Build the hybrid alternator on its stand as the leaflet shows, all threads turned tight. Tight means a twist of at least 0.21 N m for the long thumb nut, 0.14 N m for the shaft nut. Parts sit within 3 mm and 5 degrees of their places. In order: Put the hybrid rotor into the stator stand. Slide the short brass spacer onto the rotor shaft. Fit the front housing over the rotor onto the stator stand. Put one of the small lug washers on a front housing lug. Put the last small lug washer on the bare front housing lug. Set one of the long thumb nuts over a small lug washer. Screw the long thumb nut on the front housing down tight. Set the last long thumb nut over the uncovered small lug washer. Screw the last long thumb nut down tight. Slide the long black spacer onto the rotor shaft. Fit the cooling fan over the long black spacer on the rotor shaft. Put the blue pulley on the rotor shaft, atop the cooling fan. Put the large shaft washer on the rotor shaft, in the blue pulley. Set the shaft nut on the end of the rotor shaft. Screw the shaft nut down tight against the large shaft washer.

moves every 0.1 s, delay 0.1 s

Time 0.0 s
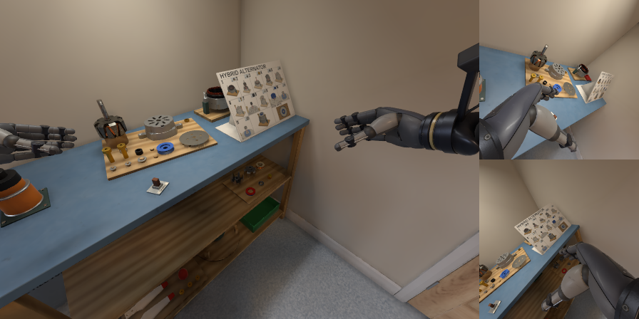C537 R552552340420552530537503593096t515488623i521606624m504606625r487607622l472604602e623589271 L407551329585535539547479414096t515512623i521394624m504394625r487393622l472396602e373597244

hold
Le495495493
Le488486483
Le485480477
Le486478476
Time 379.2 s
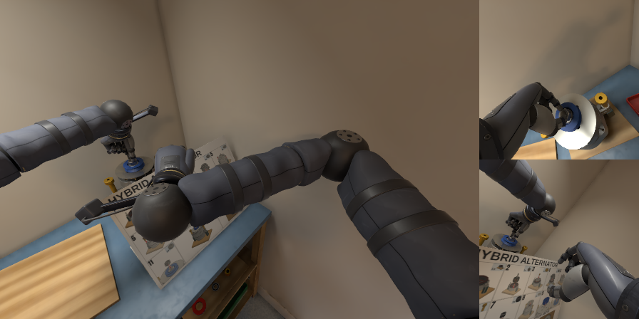C537 R458577334487582556481443580033t515514624i515579626m506544574r490540566l479539559e544553320 L402599380500600501576501435003t516466623i516440625m507456568r490459560l479460555e390550289

L501520500498512500500t501490497i502515495m500500498
L501521500498528500500t501489497r500499499l500500499
L500520501498537499500t500489496i503517494e479508482
L500521500497539500500t499488496i503517494m500500499r500499498
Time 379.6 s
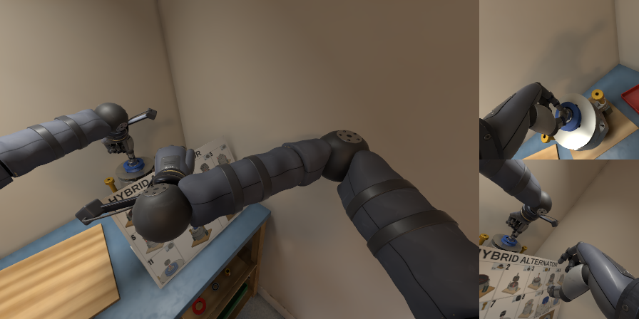C537 R458576334487582556481442580033t515514624i515579626m506544574r490540566l479539559e543553321 L402600381499600502562502422002t518465623i516440625m507456566r490458559l478459554e386551286

L501521500497540500500t498487495i503518493m500499499l500499499
L501521500497540500500t496486495i503519493m500499498
L501521500497540500500t497485494i504519492r499500499l500499499
L501521500497540500500
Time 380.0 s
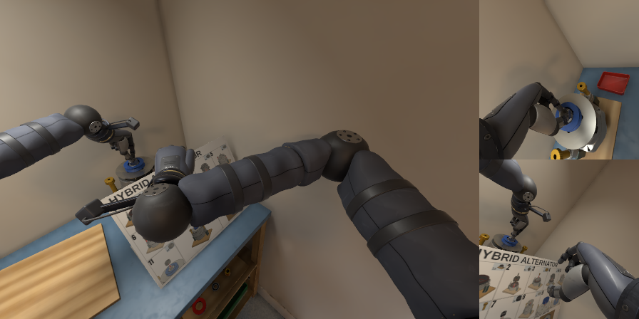C537 R458577334487582556481442580033t515514624i515579626m506544574r490540566l479539559e544553321 L402599381500600502509502400002t521465623i516440624m507455565r490457557l478458552e380554280

L501521500497540501500
L502521499497540501500
L502521499497529500500
L502521499497513500500
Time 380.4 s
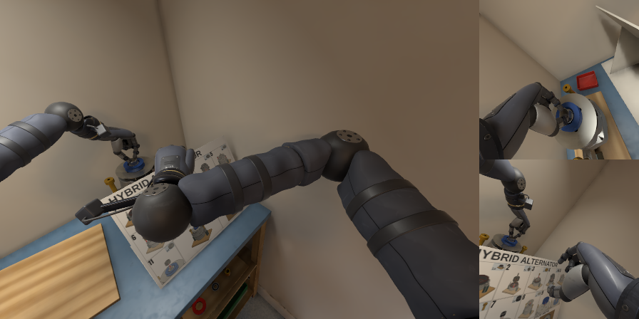C537 R458576334487582556481442580033t515514624i515579626m506544574r490540566l479539559e544553321 L402599381500600502452502412003t520466623i518441624m507455564r489457557l478458552e382558283

hold
hold
L501509498m500500499r500499499l500500499
L501499498497499501500t497487496i501514495m499500501r501500500l501501500e498494499
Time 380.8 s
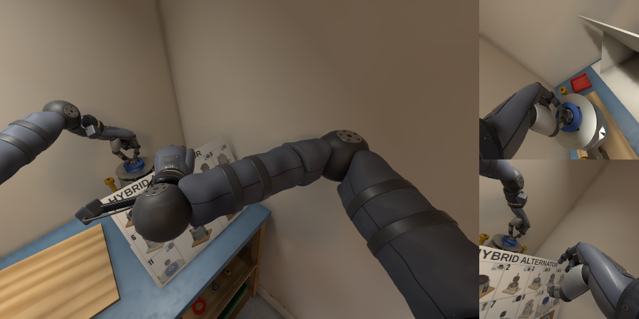C537 R458576334487582556481442580033t515514624i515579626m506544574r490540566l479539559e544553321 L402599381501600502444502417003t520466623i518442624m507455564r489457557l478458552e384559285

L501497499498485501500t497497500i500503499m499501505r500500502l501502503e492490492
L500497498500469501500t496507501i498492501m499501509r500501505l501502507
L499497497501461500500t499509501i498488501m500501508r500502508l500501504
L500498499501459500500t499510501i497488501
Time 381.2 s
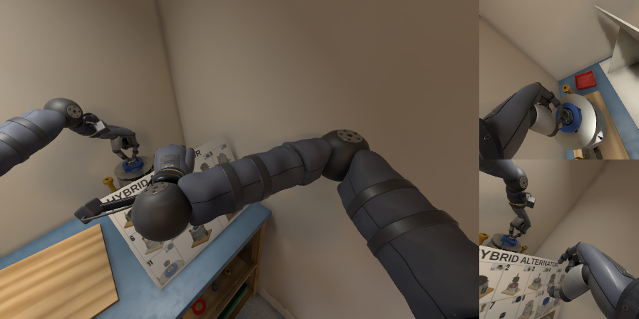C537 R458576334487582556481443580033t515514624i515579626m506544574r490540566l479539559e544552319 L402598380499600499465499406003t516467623i517441624m506456568r490458559l478460554e381555280

L501500501500459500500t500505501i499494501m500500503l500500502
L501501502500456500500r500500502e509496510
L501500501500452500500
L501500500500451500500l501500501
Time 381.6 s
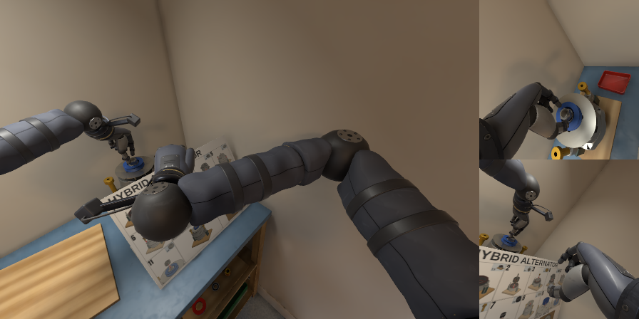C537 R459577334487582556481443580033t515514624i515579626m506544574r490540566l479539559e544553320 L402598380499600500527500404018t515476624i515430626m506456574r490459565l478460558e382552280

L500500500500457500500i499501500r500501501l501500501e526493522
L501503500500476500500
L501504500500492500500
L499503499
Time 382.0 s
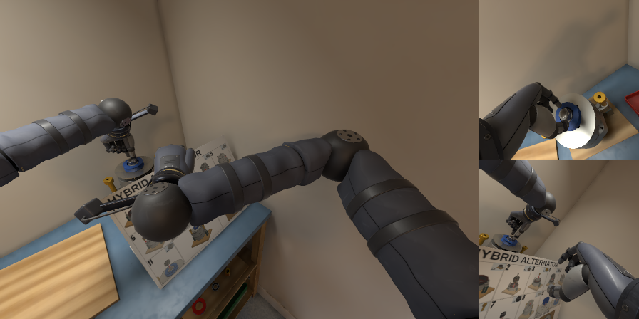C537 R458576334487582556481443580033t515514624i515579626m506544574r490540566l479539559e544552320 L402598380500600500576500434017t515476625i515430626m506456574r490460566l479460559e390550288

L499502499
hold
hold
hold
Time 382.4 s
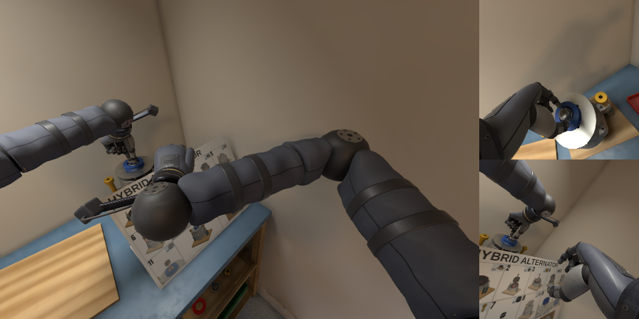C537 R458576334487582556481443580033t515514624i515579626m506544574r490540566l479539559e544552320 L402599380500600500577500436017t515476625i515430626m506456574r490460567l479460559e390550288

Lt500498500i500504500
Lt500494500i500507500
hold
Lt500495500i500502500
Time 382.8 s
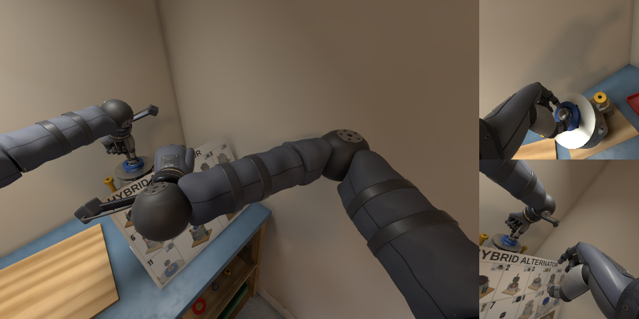C537 R458576334487582556481443580033t515514624i515579626m506544574r490540566l479539559e544552320 L402599380500600500576500436014t515474625i515432626m506456574r490460567l479460559e390550288

L501500500t500494498i501509497r500500499
Lt501493498i502511497m500500498r500500498l500500499
Lt501492498i502512497m500500497r500500497l500500498
hold
Lt501495499i501508498m500500498r500499498l500500498
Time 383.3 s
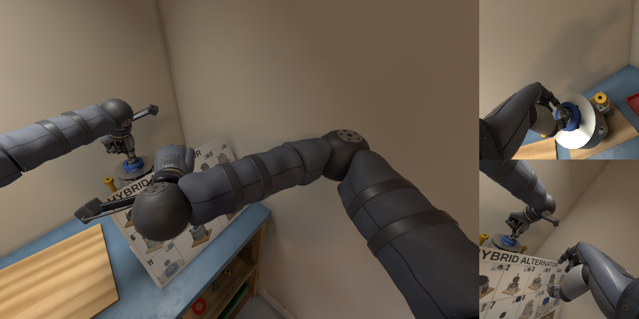C537 R458576334487582556481443580033t515514624i515579626m506544574r490540566l479539559e544552320 L402599380500600500576500436005t515468623i516439625m506456572r490460565l479460558e390550288

L501505499t501495499i501509498m500500498r500499498l500500498
L501510499t501494498i501510497m500500498r500499498
L501515499t501493498i501511497m500500498r500499498l500499498
L501519499499501500500t501492497i502512496m500500498r500499498
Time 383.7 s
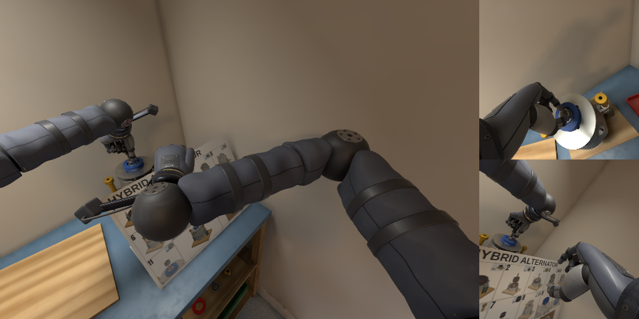C537 R458576334487582556481443580033t515514624i515579626m506544574r490540566l479539559e544552320 L402599380500600501576501436003t515466623i516439625m506456570r490459562l478460556e390550289

L500521500498512500500t501491497i502513495m500500498r500499498
L500521500497528500500t501490497i502515495m500500498r500499498l501500499
L500521500497537500500t501489497i503516495m500500498r500500498
L500521500497539500500t499488496i503517494l500500498
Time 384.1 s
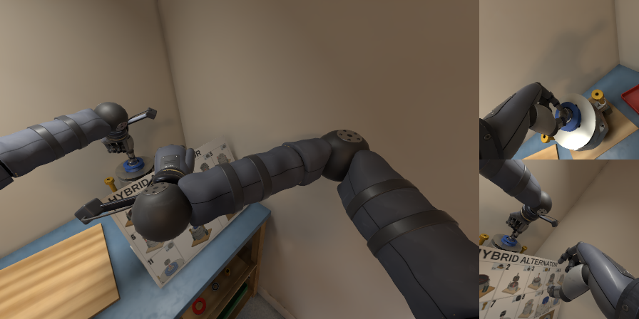C537 R458576334487582556481442580033t515514624i515579626m506544574r490540566l479539559e543553321 L402599381499600502562502422002t518465623i515439625m506456567r490458560l478459554e386552287

L500521500497539500500e486510487
L501521500497540500500t497486495i503517493m500499498r499499498l500499499e490511490
L501521500497540500500e496514495
L501521500497540500500t496484494i503519493m500499498l500499499e500514501
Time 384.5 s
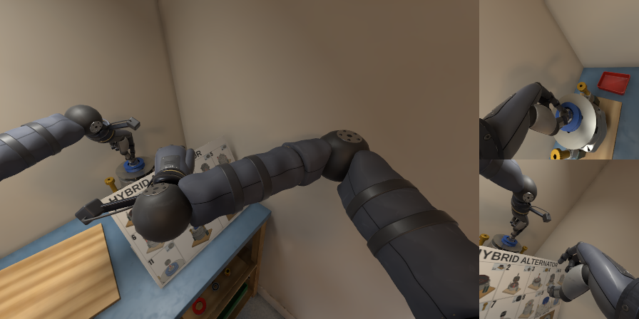C537 R458576334487582556481442580033t515514624i515579626m506544574r490540566l479539559e544553321 L402599381499600502509502400002t521465623i516441624m506456566r490458558l478459553e380554280

L501521500497540500500e507517508
L501521499497540501500e513517515
L501521499497529501500
L501521500497513501500t497483493i504519492m500500499r500499499l500500499
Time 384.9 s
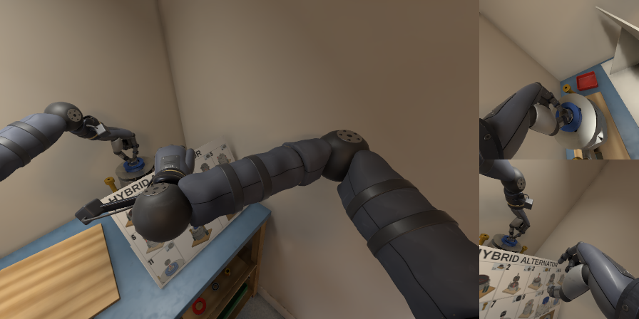C537 R458576334487582556481442580033t515514624i515579626m506544574r490540566l479539559e544553321 L402599381500600502452502412002t521465623i516441624m506455564r490457557l478458552e382558283

L501521499
hold
L501521498497502500500t497482494r500500499
L501512498t496486495i501514494m500501501r500501501l501501501
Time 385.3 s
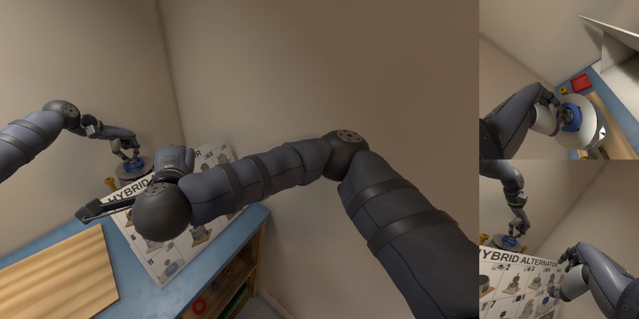C537 R458576334487582556481442580033t515514624i515579626m506544574r490540566l479539559e544553321 L402599381500600502444502417003t521466623i517442624m506455563r490457556l478458551e384559284

L501501498497501501500t495497499i500503498m500501505
L501497499498489501500t495507501i498492501m500501506r501504506l501503506
L500497499499472501500t496510501i499489501m500501509r500502505l500502505
L500497498500463500500t497511502i498488502r500501504l500501504e488485487
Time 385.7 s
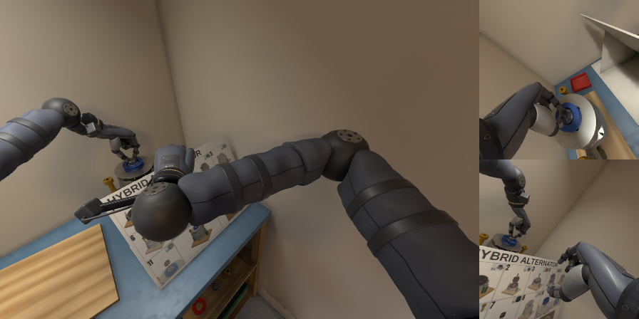C537 R458576334487582556481443580033t515514624i515579626m506544574r490540566l479539559e544552319 L402599380500600500449500414003t517467623i517441624m506456567r490458558l478460553e383558282

L501498498501460500500t499506501i499494501m500500505r500500503l501500502
L501500500500459500500t500501500l501500502e500491499
L501501501500457500500t500499500i500501500r500500502e506499506
L501500502500453500500r500500502l500500502
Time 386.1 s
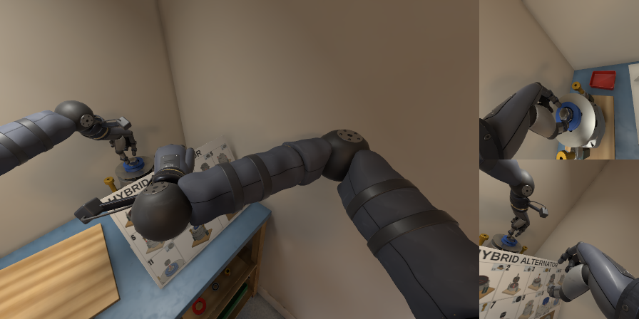C537 R458576334487582556481443580033t515514624i515579626m506544574r490540566l479539559e544552320 L402598380500600500506500400018t515476625i515430626m507457574r490460563l479461557e380552279

L500499501500451500500r500500502
L500499500500453500500
L501502500500470500500
L501505500500489501500
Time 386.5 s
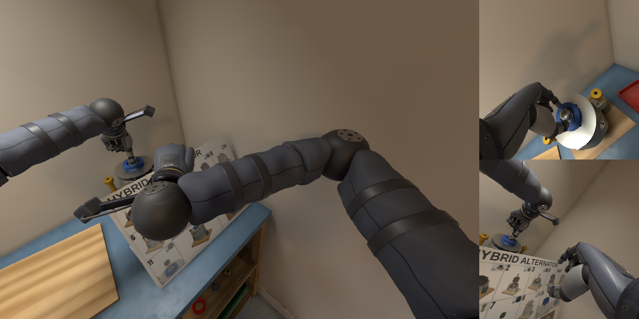C537 R458576334487582556481443580033t515514624i515579626m506544574r490540566l479539559e544552320 L402597380500600500570500428017t515476625i515431626m507457574r490460566l479461559e388551287

L499505499
L499502499499500500500
hold
hold
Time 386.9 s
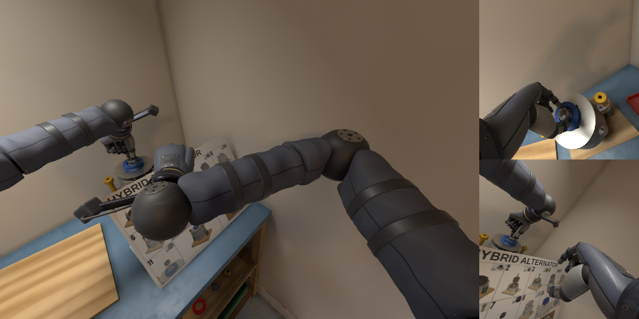C537 R459576334487582556481443580033t515514624i515579626m506544574r490540566l479539559e544552320 L402599380499600500576500435017t515476625i515431626m507457574r490460566l479461559e390552288

hold
hold
Lt500494500i500506500
hold
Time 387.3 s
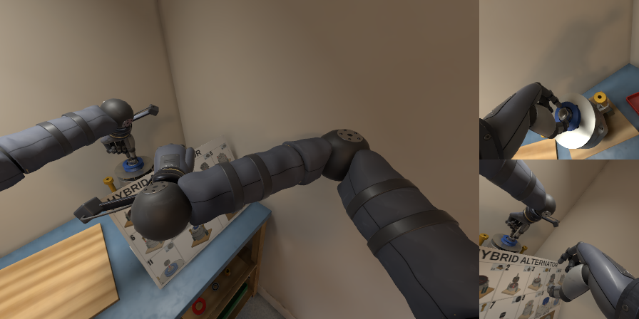C537 R458576334487582556481443580033t515514624i515579626m506544574r490540566l479539559e544552320 L402599380499600500576500435017t515476625i515431626m507457574r490460566l479461559e390552288

Li500506500
Lt500497499i500505499
Lt500493498i501509497m500500499r500500499l500500499
Lt501493498m500500497r500499498l500499498
Lt501492498i501510498
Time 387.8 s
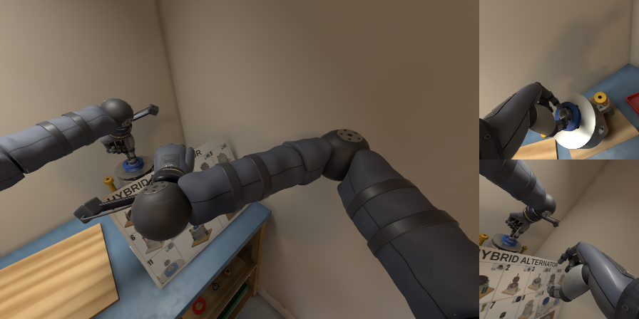C537 R458576334487582556481443580033t515514624i515579626m506544574r490540566l479539559e544552320 L402599380499600500576500435010t515471624i515435626m507456574r490460566l479461559e390552288

Lt501494499i501507499m500500497r500500498l501499498
L501504499t500495499i501508498m500500498r500500498l501500498
L501509499t501494498i502509497m500500498r500500497
L501513499t501493498i502510497m500500498l500500498
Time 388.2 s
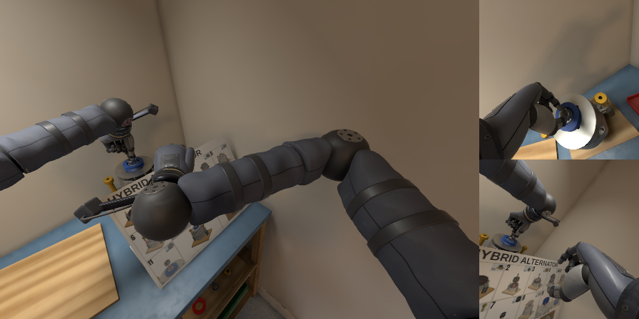C537 R458576334487582556481443580033t515514624i515579626m506544574r490540566l479539559e544552320 L402598380499600500576501435003t515466623i515439625m507456570r490460563l479460557e390552289

L501518499t501492498i502511497m500500498r500499498
L501520500498507499500t501491497i502513496m500500498
L500521500498523499500t501490497m500500498r499499498l500499499e484506487
L500521500497535499500t501489497i503515495m500500498e479507482
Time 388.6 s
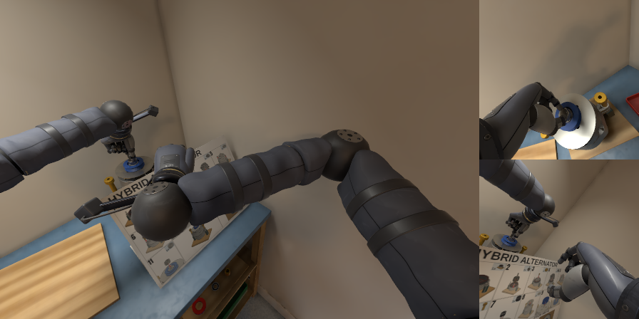C537 R458576334487582556481442580033t515514624i515579626m506544574r490540566l479539559e543553321 L402599381499600502573502432002t516465623i515438625m507456568r490459560l479460555e389553289

L501521500497539500500e481509482
L501521501497540500500t498488496i503516494m500499498r500499498l500500499
L501521501497540500500t497487495i503517494l500500498
L502521501497540500500t495486494i503518493m500499498
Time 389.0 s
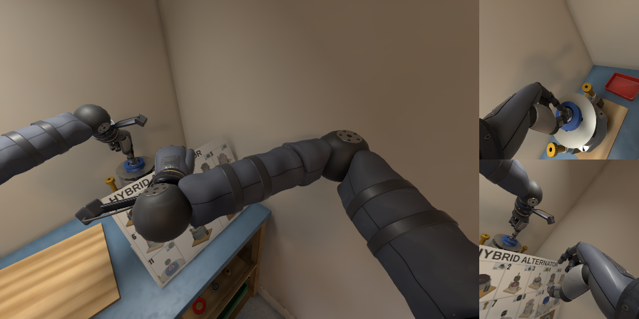C537 R458576334487582556481442580033t515514624i515579626m506544574r490540566l479539559e544553321 L402599381499600502527502404001t522464623i516439625m507456566r490458559l478459554e381554282

L502521500497540500500t496484494i503519493r500500499
L502521500497540500500t496483493i503520492m500500498r500500499l500499499
L502521500497540500500
L502521500497533501500
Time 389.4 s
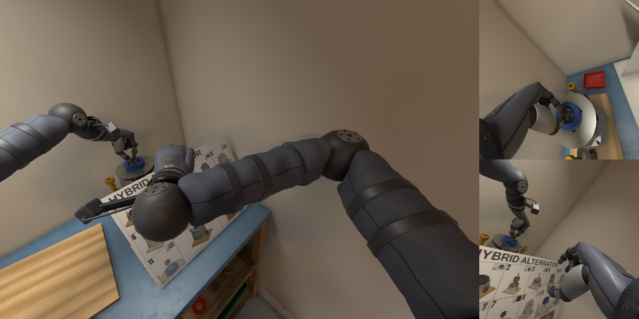C537 R458576334487582556481442580033t515514624i515579626m506544574r490540566l479539559e544553321 L402599381500600502470502405002t521465623i516440624m507455564r490458557l478459552e380558281

L502521500497518501500
hold
L502521499
hold
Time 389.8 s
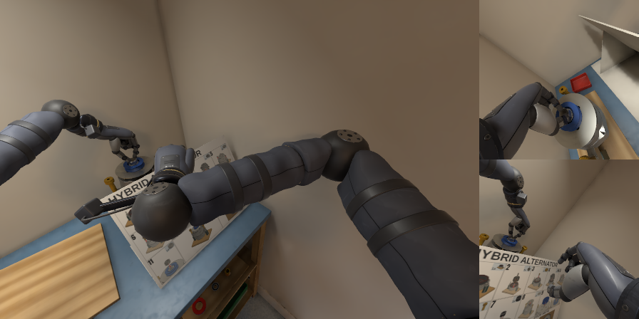C537 R458576334487582556481442580033t515514624i515579626m506544574r490540566l479539559e544553321 L402599381500600502444502417002t521465623i516440624m507455563r490458557l478458551e384560284

L502515499t496484495i503517494
L502504499t495493498i501508497m500500502r500500502l501502502e501497502
L502498499498494500500t494505501i500496501m499501507r500501504l501503504e495492496
L501497499499477500500t495510501i499490501m499501510r500502508l501502507
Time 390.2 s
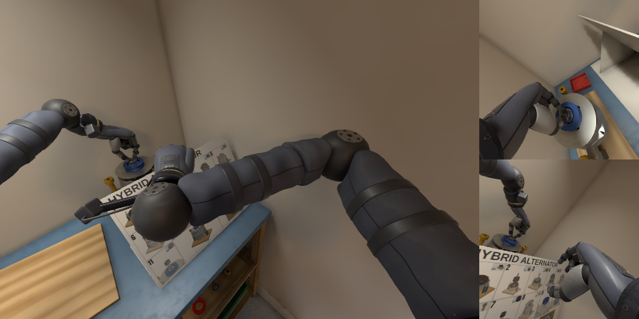C537 R458576334487582556481443580033t515514624i515579626m506544574r490540566l479539559e544553320 L402599380500600501443500418002t520465623i516441624m507455563r490458557l478459552e384559284

L500497499500465501500t496511501i499488502
L501498499500461500500t499508501i500493501m500500505r500501505
L501500499500460500500t500503500i500498500l500500502
L501500501500457500500e504497504
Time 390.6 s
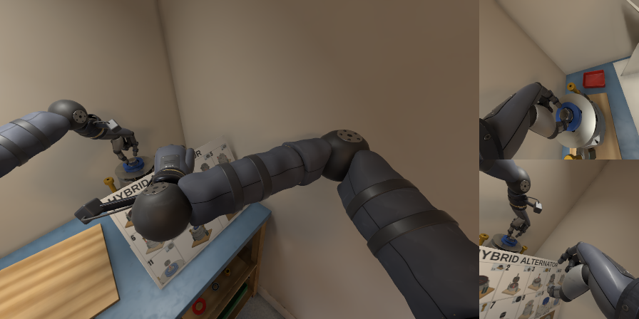C537 R458576334487582556481443580033t515514624i515579626m506544574r490540566l479539559e544553320 L402598380500600499485499401017t515476624i515431626m506456573r490460565l479461558e380555279

L500500501500454500500
L500500501500452500500
L500500500500451500500
L501501500500464501500
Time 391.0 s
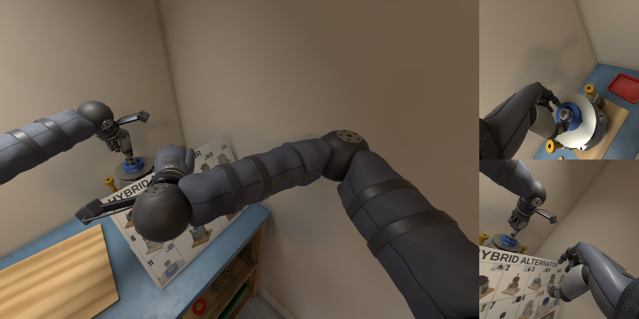C537 R458577334487582556481443580033t515514624i515579626m506544574r490540566l479539559e544553320 L402598380500600499551499414017t515476624i515431625m506456574r490460566l478461560e384554283

L501504500500484501500
L500505500
L499503499
hold
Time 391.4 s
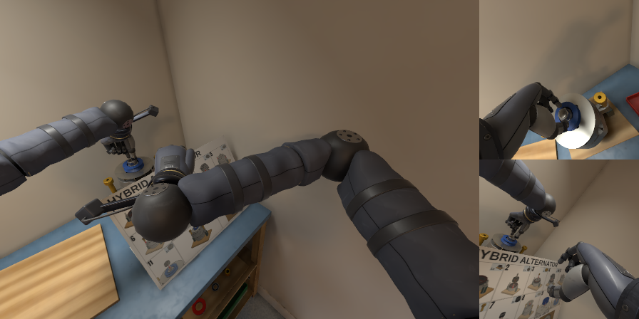C537 R458577334487582556481443580033t515514624i515579626m506544574r490540566l479539559e544553320 L402600380499600500576500435017t515476624i515431625m506456574r490460566l478461560e390554288

hold
hold
hold
Lt500495500i500505500
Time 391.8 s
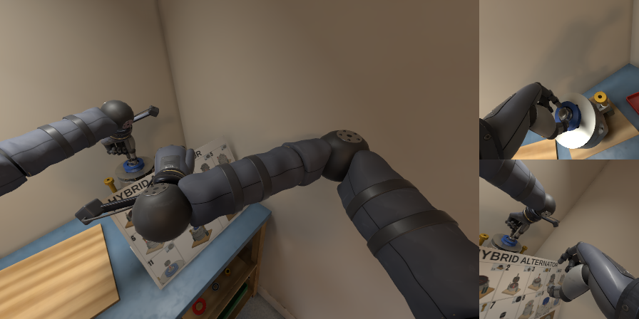C537 R458577334487582556481443580033t515514624i515579626m506544574r490540566l479539559e544553320 L402600380500600500576500435017t515476624i515431625m506456574r490460566l478461560e390554288

hold
Li500505500
Lt500496500i499500500
Lt500497499i500505498
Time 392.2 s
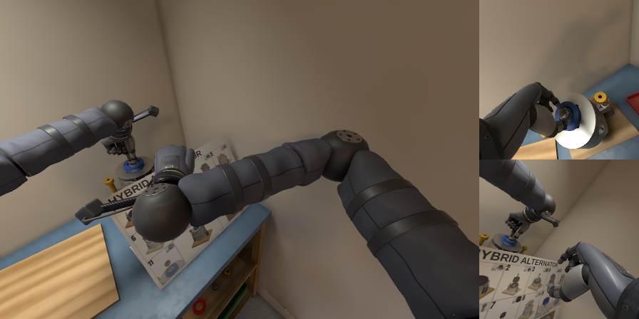C537 R458577334487582556481443580033t515514624i515579626m506544574r490540566l479539559e544553320 L402600380500600500576500435011t515472624i515434626m506456574r490460566l478461560e390554288

Lt501494499i501509498m500500498r500500498l501500498
Lm500500497
Lt501495499r500500497l501500497
Lt501495499i501506499m500500498r500499498l500499498
Lt500495498i501507498m500500498r500499498
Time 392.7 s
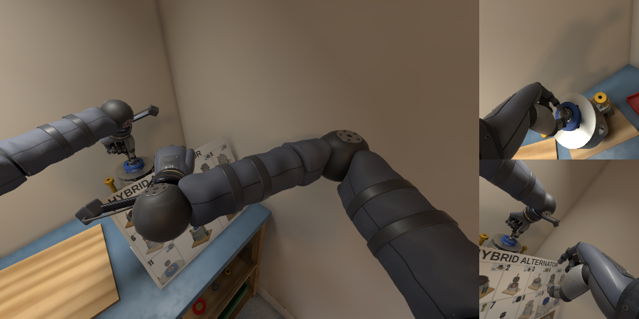C537 R458577334487582556481443580033t515514624i515579626m506544574r490540566l479539559e544553320 L402599380500600500576500435005t516467624i516438625m506456571r490460564l479461558e390554289

L501503500t500495499i501508498m500500498r500499498l500499499
L501507500t500495498i501509497m500500498l500500499
L501512499t500494498i501510497m500500498r500500498l500500498
L501516499t501492498m500500498e499503499
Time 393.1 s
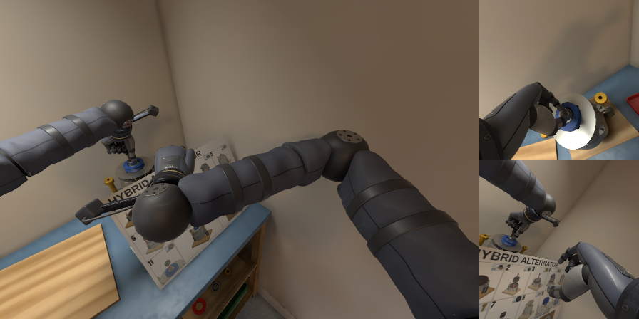C537 R458577334487582556481443580033t515514624i515579626m506544574r490540566l479539559e544553320 L402599380499600501576501435003t516465623i515439625m506456569r490459561l478460556e390554289

L500520500499503500500t501492498i502512496r500499498
L500520500498518500500t501491497i502513495m500500498l500499499
L500521500497532499500t501490497i503515495r500499498
L500520501497538499500t500490497i503516495m500499498l500499499
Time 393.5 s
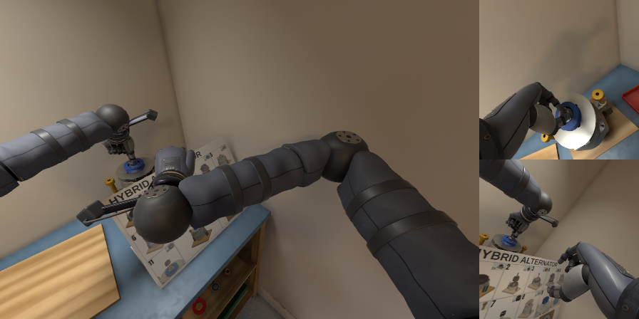C537 R458577334486582556481442580033t515514624i515579626m506544574r490540566l479539559e543553321 L402600381499600502563502423001t518464622i515438625m507456567r490458559l478459554e387555288

L500521500497540500500t499488496l501500499
L501521500497540500500t497487495i503516494m500499498r500500499l501500499
L501521500497540500500t496486495i503517494l500500499e492510492
L501521500497540500500t496485494i503518493r499499498e497510496
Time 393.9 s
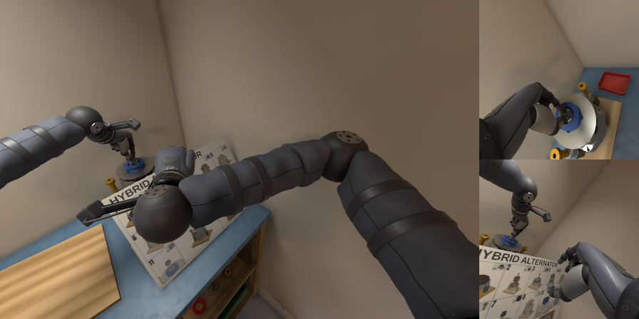C537 R458577334487582556481442580033t515514624i515579626m506544574r490540566l479539559e544553321 L402600381500600502510502401002t521465623i516440624m507455565r490458558l479459553e380557281

L501521500497540501500
L501521500497540501500t496484494i503518493m500500499l500499499
L502521499497537501500
L502521499497523500500
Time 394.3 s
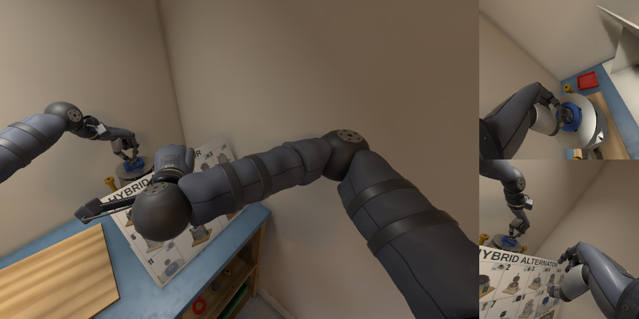C537 R458576334487582556481442580033t515514624i515579626m506544574r490540566l479539559e544553321 L402599381500600502454502411002t521465623i516440624m507455564r489457556l478458552e381559282

L502521499497509500500
hold
hold
L501509499
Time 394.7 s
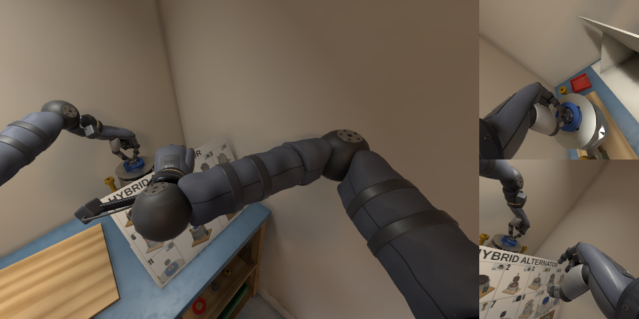C537 R458576334487582556481442580033t515514624i515579626m506544574r490540566l479539559e544553321 L402599381501600503443503418002t521465623i516440624m507455563r489457556l478458551e384560284

L501499499497499501500t496491497i502511496m500500502r500500502l501501502
L501497500498483501500t495503500i500499500m500501504r500501504l500501503
L501497499499467501500t496510501i499491501m500501506r500502505l501504505e486490486
L500497498500460500500t497510502i499489502l501502506
